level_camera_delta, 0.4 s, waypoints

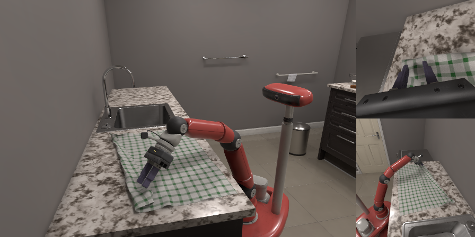R -130 448 651, -53 67 -52, -53 21 82, 36. Camera 1415, -1 33 94, 100 3 0

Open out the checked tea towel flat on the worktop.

R546499458521469517500
